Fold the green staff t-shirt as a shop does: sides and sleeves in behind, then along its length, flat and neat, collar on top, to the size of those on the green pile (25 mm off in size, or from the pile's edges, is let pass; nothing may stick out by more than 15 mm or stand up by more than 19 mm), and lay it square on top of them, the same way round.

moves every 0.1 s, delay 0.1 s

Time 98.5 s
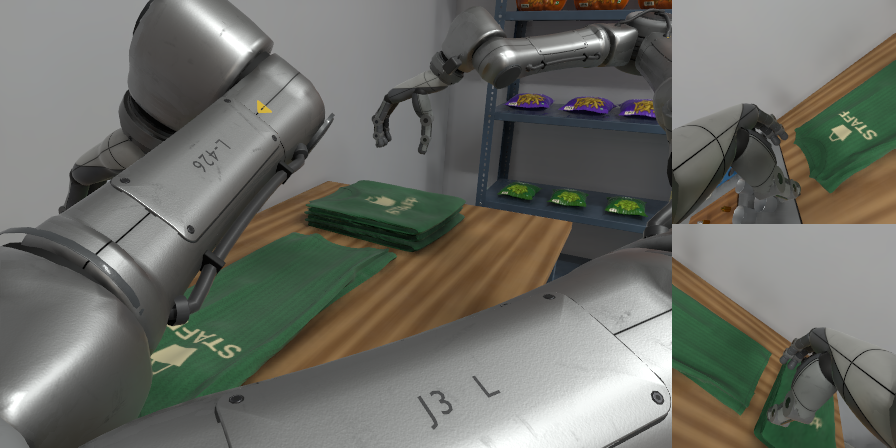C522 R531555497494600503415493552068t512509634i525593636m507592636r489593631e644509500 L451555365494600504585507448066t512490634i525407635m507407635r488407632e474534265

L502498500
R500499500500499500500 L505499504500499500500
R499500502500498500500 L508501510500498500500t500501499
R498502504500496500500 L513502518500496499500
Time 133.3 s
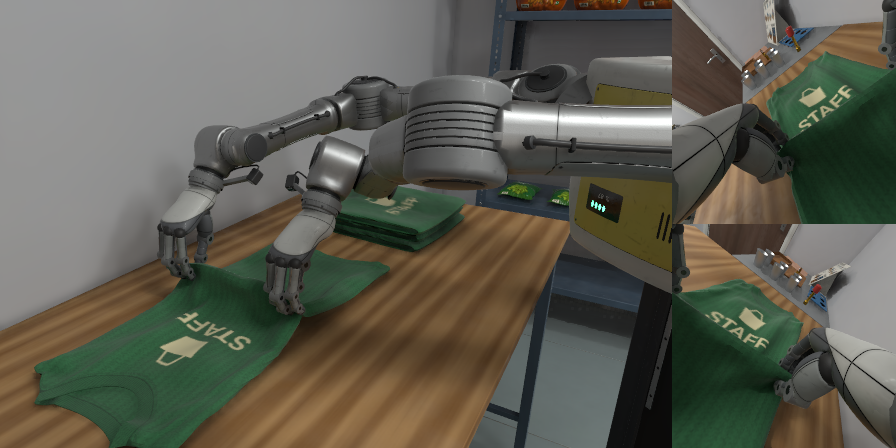C522 R434604460500600499448499415005t518543632i525563635m506565635r489560631e517540532 L481604431499600499552501585007t518456632i525434635m506433635r489437632e531526376

R495483489t501512496i499490497r500499500 L495484489t501488495i498510497
R495485489t501512495 L495485488500500499500t501488495m500505498
R494485488t501512495 L494486488t501488495
R494485487t501513495m500494498e490495486 L494486487t501488496
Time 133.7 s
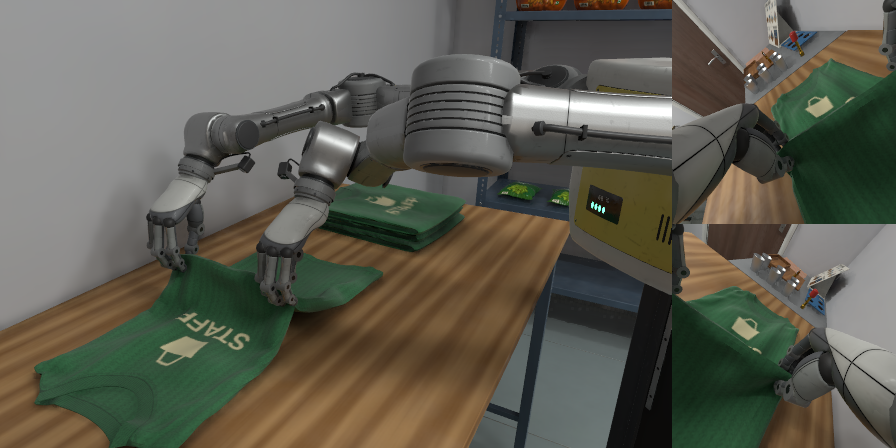C522 R432598455500600499448500415004t518544633i525563635m507565635r489559631e515538529 L478598427500600500552500585007t518456632i524434635m506433635r489437632e530522372

R494487486t501513496 L494487487t501488496
R494488488t501513495 L495488488t501488496
R496491490t501513495i498490497r500499500 L496491490t501487495r500501500
R497493493t501513495 L497494493t501487495
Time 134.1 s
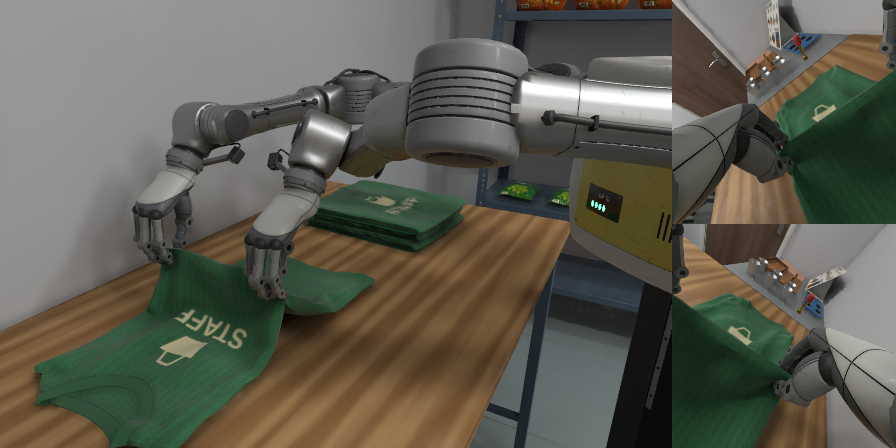C522 R429593450500600499448500415004t517543633i525563635m507564635r489559631e511536524 L475592422500600500552500585007t518456633i524434635m506433635r489437632e530518368

R500496496t501513495i498489496 L499496495t501487495
Rt501514495 Lt501487495
Rt501514495m499494498 Lt501487495
R501498499t501514495 Lt501487495
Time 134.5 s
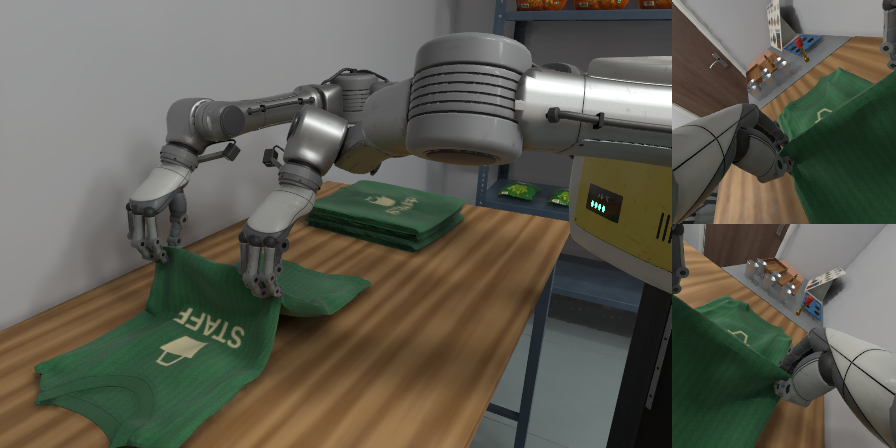C522 R427591449500600499448500415004t517543633i525563635m507564635r489558631e510536522 L474591420500600500552500585006t518456633i524434635m506433635r489438632e530518366

Rt501514495 Lt501487495
Rt501514494 Lt501487495
Rt501514494 L501499499t501487495
Rt501514494 Lt501487495
Rt501514495 Lt501487495
Rt501514495 Lt501487495
Rt501514495 Lt501487495
R501499499501500500500t501514495 Lt501487495
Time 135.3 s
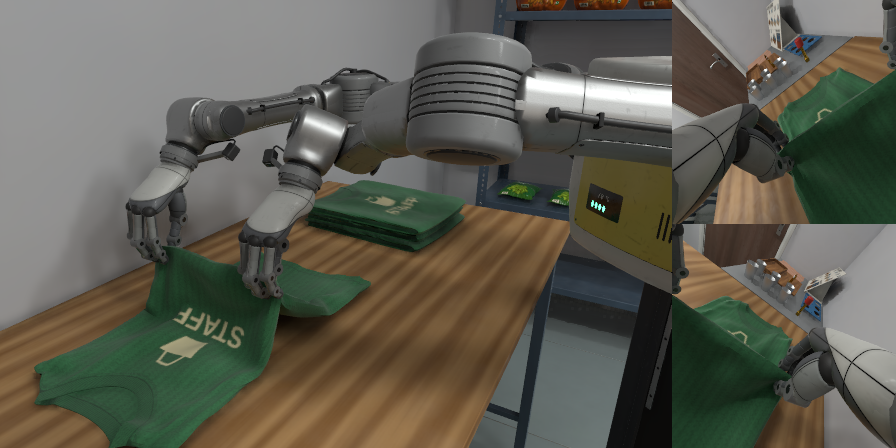C522 R427591448500600499448500415004t517543633i525563635m506564635r489558631e510536522 L474591420500600500552500585006t518456633i524434635m506433635r489438632e530518366

R501497498t501514494 L500497498t501487495
R499494495t501514494 L499495495t501487495
R497491493t501514494 L498491492t501487495
R496489490t501514495 L497489490t501487495
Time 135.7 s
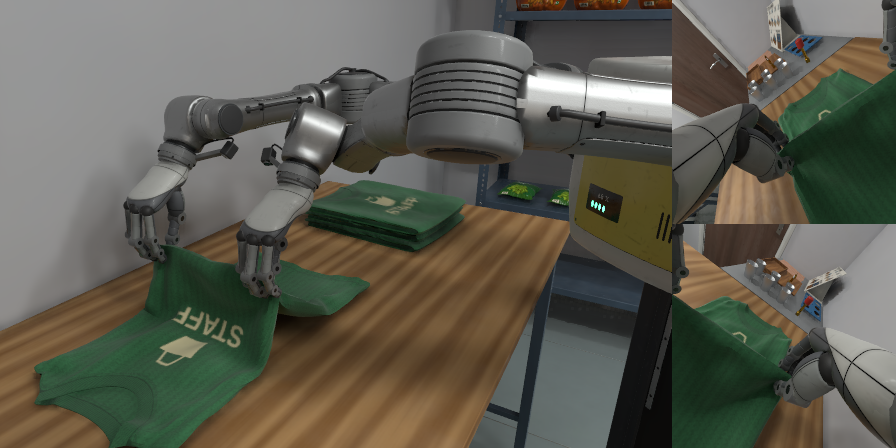C522 R427590447500600500448500415004t517543633i525563635m506564635r489558631e510536521 L473590419500600500552500585006t518456633i524434635m506433635r489438632e530517366

R496487489t501514495 L495487489t501487495
R495485488t501514495 L494485488t501487495
R494483488t501515495 L495484488t501487495
R495484489t501515495 L495484488t501487495
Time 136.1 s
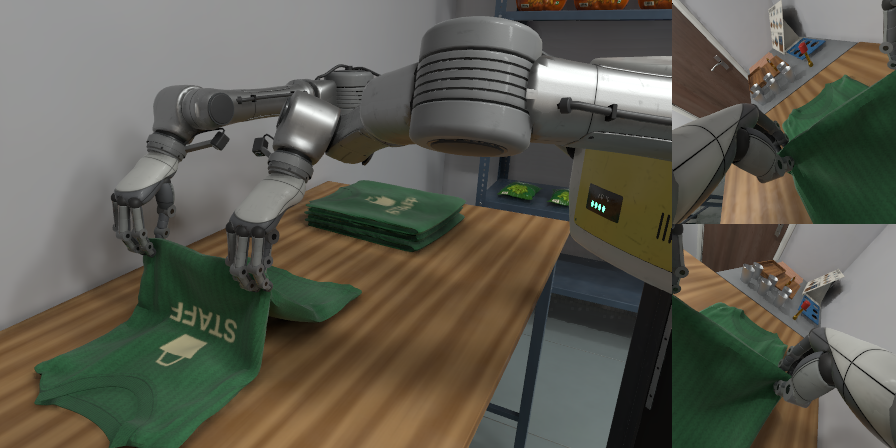C522 R424585443500600500448500415004t517543633i525563635m506564635r489558631e507534517 L471585414500600500552500585006t518456633i524434635m506433635r489438632e531515362

R495483489t501514495 L495483488t501487495
R495483489t501514494r500499500 L496483489t501487495e502490496
R495482490t501515494i499489496 L496483490t501487495
R496482491t501514494 L496483490t501487495
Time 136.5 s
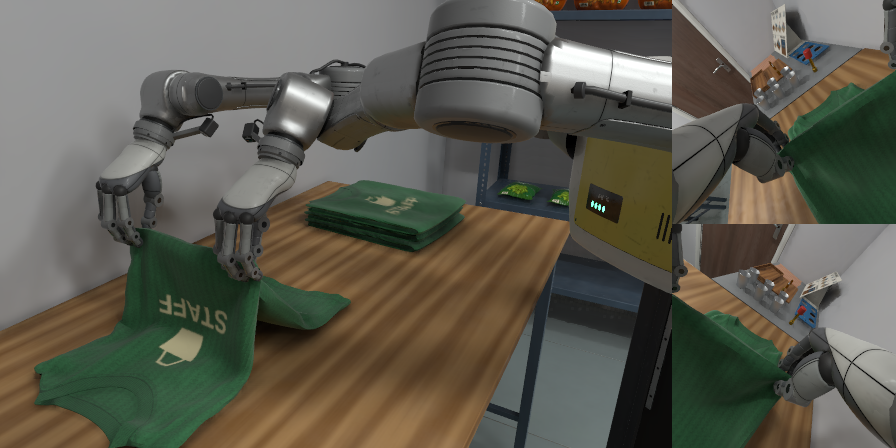C522 R421578439500600500448500415004t517543633i525563635m506564636r489558631e505532512 L468578410500600500552500585006t518456633i524434635m506433635r489438632e531511359

R497482491t501514494 L496482491t501487495
R497482491t501515494 L497482491t501487495
R497482493t501515495 L498482492t501487495
R498481493t501515495e494490486 L498483493t501487495
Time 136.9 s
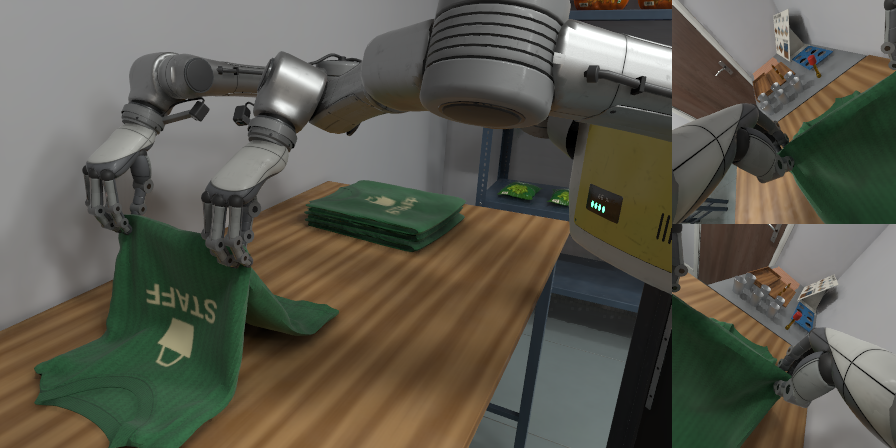C522 R419571435500600500448500415004t517543633i525563635m506564636r489557631e503529508 L466571406500600500552500585006t518456633i524434635m506433635r489438632e532507357

R498481493t501515494 L498482494t501487495
R498481493t501515494 L498481494t501487495
R499482494t501515494m500494497 L498481493t501487495
R498480493t501515494 L498480493t501487495
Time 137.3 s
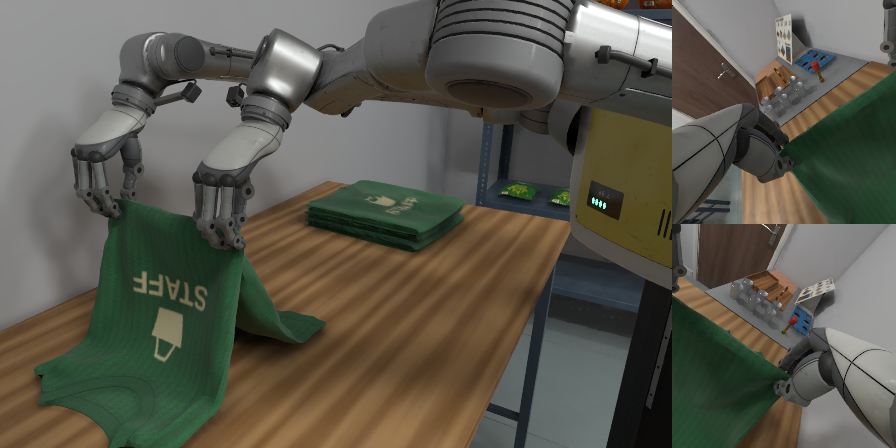C522 R417564433500600500447500415004t517543633i525563635m506564636r489557631e501525504 L465564404500600500552500585006t518456633i524434635m506433635r489438632e533503355

R499479493t501515494 L498480494t501487495
R499479494t501515494 L499480494t501487495
R499478495t501515494 L499479495t501487495
R500479496t501515494 L499479496t501487495
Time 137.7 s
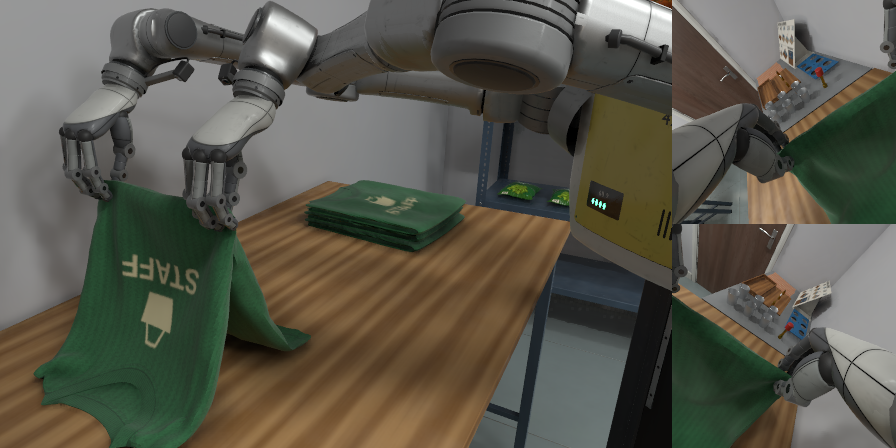C522 R416556431500600500448500415004t517543633i525563635m506564635r489557631e500521500 L463556402500600500552500585006t518456633i524434635m506433635r489438632e534499354

R500479497t501515494 L500480497t501487495
R501480498t501515494 L501480497t501487495
R501480498t501515494 L501480498t501487495
R502479499t501515494 L501480499t501487495e505492506
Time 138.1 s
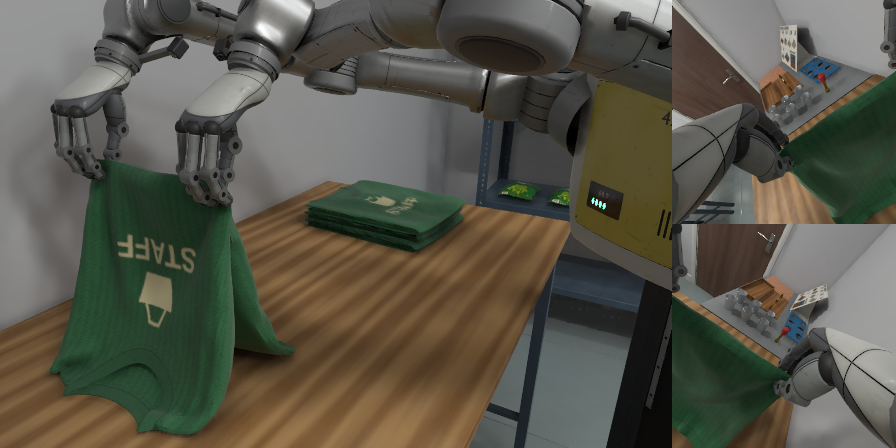C522 R415548430500600500448500415004t517543633i525563635m506564635r489557631e500518496 L462548401500600500552500585006t518456633i524434635m506433635r489438632e535495354

R502479499t501515494e500488489 L502480499t501487495e505490507
R502479500t501515494 L502479499t501487495e506487508
R502478500t501515494 L502478499t501487495e507483509
R503480500t501515494 L502479500t501487495e506487509
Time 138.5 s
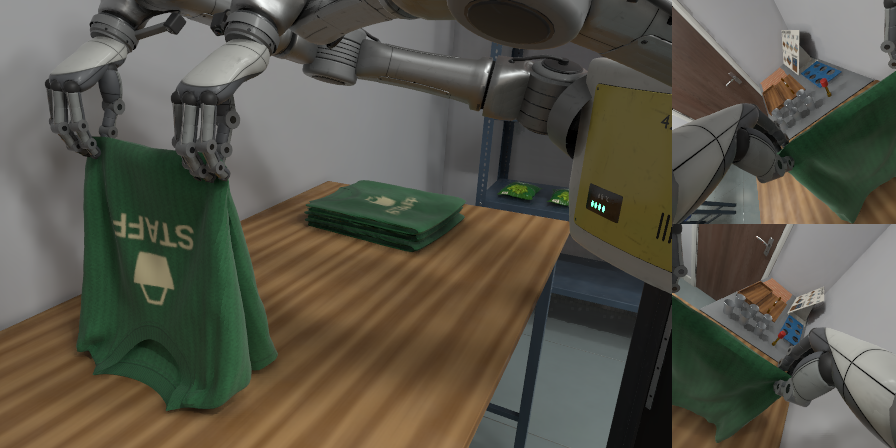C522 R415540430500600500448500415004t517543633i525563635m506564635r489557631e500513494 L462540400500600500552500585006t518456633i524434635m506433635r489438632e538490356

R503479499t501515494 L502479500t501487495e504491507
R503480500t501515494 L502480500t501487495e503494507
R503479499t501515494 L503480500t501487495
R503479500t501515494 L503480500t501487495
